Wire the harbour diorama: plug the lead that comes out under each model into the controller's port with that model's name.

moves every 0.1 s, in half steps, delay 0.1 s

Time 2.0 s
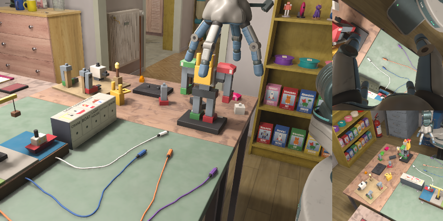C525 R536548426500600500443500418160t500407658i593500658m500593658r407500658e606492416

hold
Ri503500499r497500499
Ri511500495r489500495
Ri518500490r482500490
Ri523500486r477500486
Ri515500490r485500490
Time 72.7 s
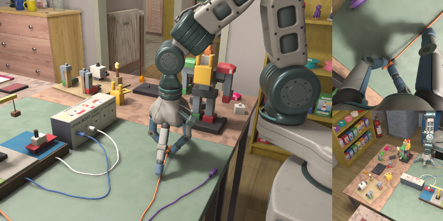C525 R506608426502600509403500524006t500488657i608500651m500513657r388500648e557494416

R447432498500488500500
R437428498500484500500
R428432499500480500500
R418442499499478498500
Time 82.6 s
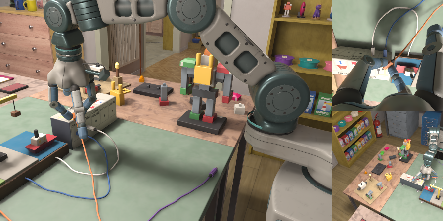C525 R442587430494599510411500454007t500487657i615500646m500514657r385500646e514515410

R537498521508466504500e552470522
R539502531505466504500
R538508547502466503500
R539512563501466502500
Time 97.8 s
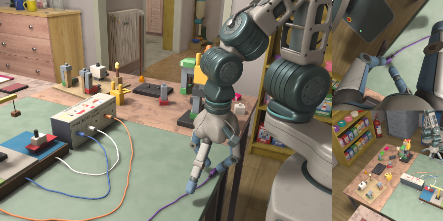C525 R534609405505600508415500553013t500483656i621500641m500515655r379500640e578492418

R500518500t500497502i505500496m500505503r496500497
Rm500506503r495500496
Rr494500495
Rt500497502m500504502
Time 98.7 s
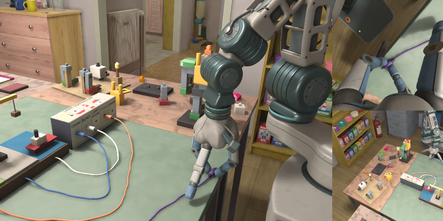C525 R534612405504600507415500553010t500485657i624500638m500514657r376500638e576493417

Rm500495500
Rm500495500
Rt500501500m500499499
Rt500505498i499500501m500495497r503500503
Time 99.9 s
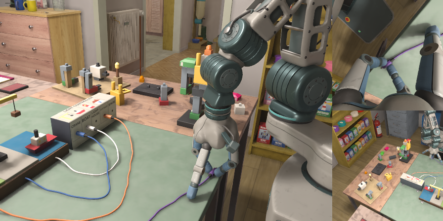C525 R534612405504600507415500553006t500485657i613500648m500510657r389500648e575493417

R500496500
R500494500i498500501r504500502
R500488500i495500503r503500502
R500480500
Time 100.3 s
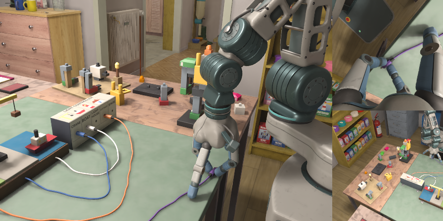C525 R534611405504600507415500553006t500484657i610500649m500509657r396500652e576493417

R489468508500494500500
R468458520500482500500i497500502
R449454531500472500500
R438454536502466499500
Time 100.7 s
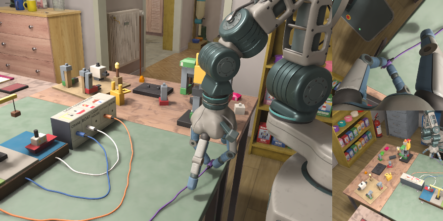C525 R531605407504600507412500548006t500484657i605500652m500509657r398500654e580492419

R433456540502462499500e481508504
R433458540502462499500
R440466540500462500500
R438476534501462502500i501500499
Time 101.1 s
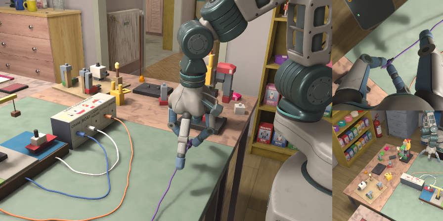C525 R517595416503600509403500523006t500484657i604500653m500509657r398500654e576493420

R440486533503462500500
R445492533506462501500
R446498531506462501500i498500501
R447500530504462502500
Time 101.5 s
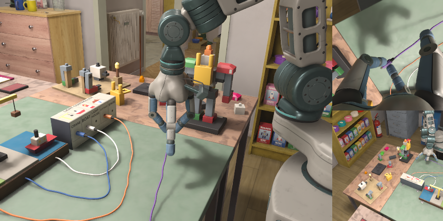C525 R504591423500599510400500495006t500484657i604500653m500509657r398500654e569495420

R449500531504462502500
R447500532504462502500
R446500531504462502500
R449500531504462502500
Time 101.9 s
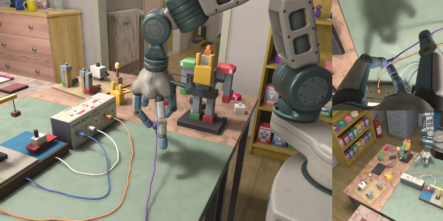C525 R493591430496599512405500468006t500484657i603500654m500509657r398500654e561497420

R449500531504462502500
R449500531505462504500
R449502531505462504500
R449500531503462505500
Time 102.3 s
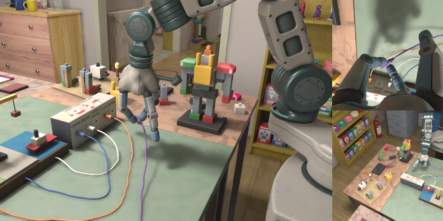C525 R482592436491599513418500442006t500484657i602500654m500509657r398500654e553500422

R446500531502462503500
R447500532502462503500
R449502531502462503500
R449502531502462503500
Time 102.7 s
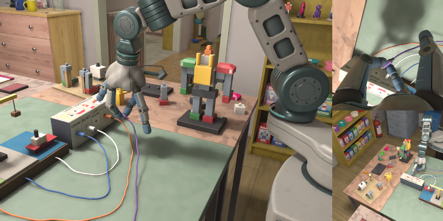C525 R470592443486598511438500422006t500484657i602500654m500509657r398500654e546503425

R452512529502468503500
R457528525500480500500
R468534517499490498500
R478532511499496498500
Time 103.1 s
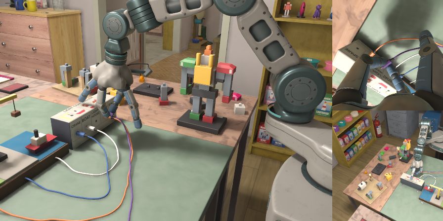C525 R460595449483598508457500410006t500484657i602500654m500509657r398500654e538509428

R491524504
R492524503
hold
R496520501495500489500
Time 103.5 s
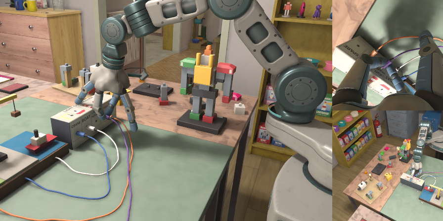C525 R457597450480597509459500409006t500484657i602500654m500509657r400500655e537510429

hold
hold
R496508501495500489500
R497496500
R514480492496500491500
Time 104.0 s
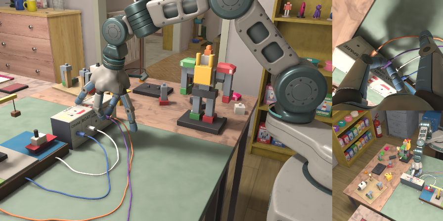C525 R457597450479597509458500409006t500484657i602500654m500509657r401500655e537510429

R537470484497504492500
R558470481498516494500
R562484484497528495500
R554496489497536495500
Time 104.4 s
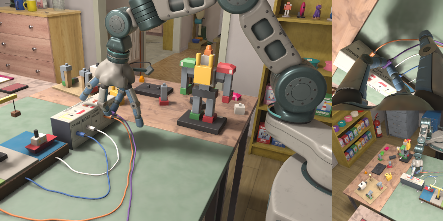C525 R464592448483598509454500411006t500484657i602500654m500509657r398500654e542506427

R548500496497538495500e529490497
R544502496497536495500e526494499
R545502495497536495500
R545502495498536497500
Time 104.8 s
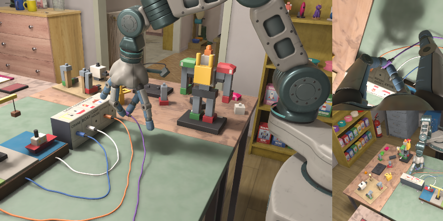C525 R475592446488599510432500426006t500484657i602500654m500509657r398500654e549503426

R544504496498536497500
R545506495496536498500
R547510494495536496500
R550520494496534498500
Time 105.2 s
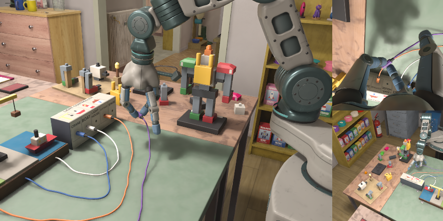C525 R484592445493599511415500447006t500484657i602500654m500509657r398500654e555500426

R553532495496532498500
R551546493496528498500
R549554493496522498500
R541556493497516500500
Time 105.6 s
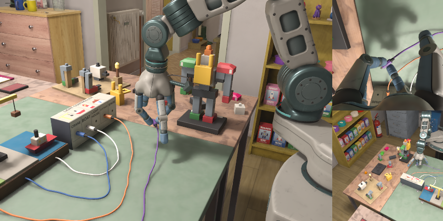C525 R495599444497599510405500469006t500484657i602500654m500509657r398500654e559499426

R535552495497512500500
R522540497
R509528499499502498500t500503499m500495497
R502514499t500501499m500498499
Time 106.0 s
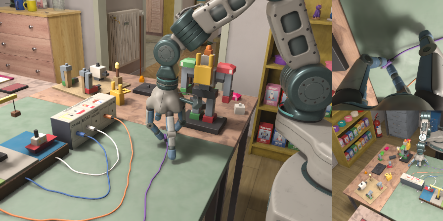C525 R503610443498600508402500478006t500484657i602500654m500509657r398500654e560500427

Rt500499500m500501500
Rt500497500m500503500
Rt500495500m500505500
Rt500494500i506500496m500510500r489500493
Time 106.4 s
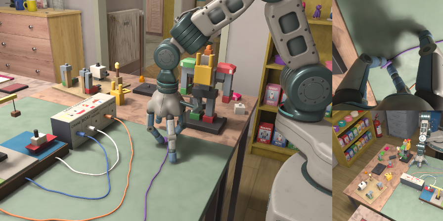C525 R503611443499600508402500478009t500483657i602500654m500511657r398500654e558500427

Rt500498500i519500487m500508500r485500491
Ri520500486r486500490
Ri515500488r487500490
Ri507500494
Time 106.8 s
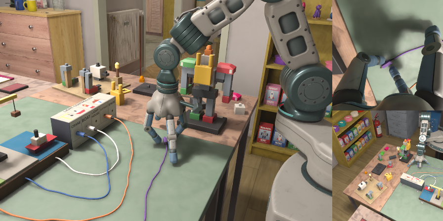C525 R503611443499600508402500478022t500479657i617500644m500519657r385500646e558500427

Rr494500495
Rr497500497
Rr498500498
R500500500500502500500
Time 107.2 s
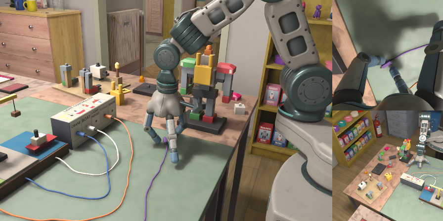C525 R503611443499600508402500478022t500479657i624500638m500520657r377500639e558500427

R500500503500512500500
R501500504501520502500
R501504502501516502500
R502506499
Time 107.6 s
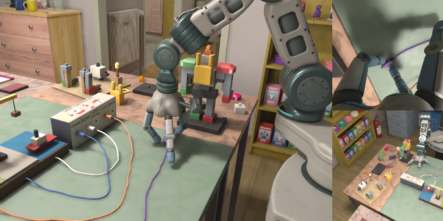C525 R503612443499600508401500487022t500479657i624500638m500520657r376500639e558500427

hold
R500504500t500500501
Rt500504501m500496501
hold
Rt500505500m500495500
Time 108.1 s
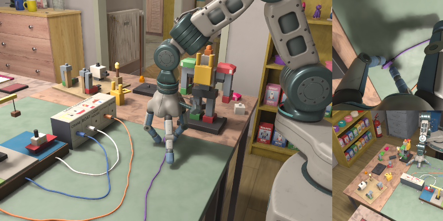C525 R503612443499600509401500489019t500481658i624500638m500519658r376500639e558500427

Rt500506500m500494500
Rt500506500m500494500
Rt500505500m500495500
Rt500501499m500498499
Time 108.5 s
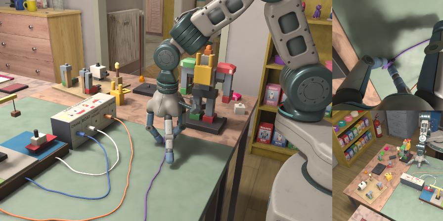C525 R503612443499600509401500489008t500487658i624500638m500513658r376500639e558500427

Rt500504497i498500502m500493496r501500501
Rt500505497i494500505m500492495r505500504
Ri493500506m500492496r507500506
Ri493500506r507500506
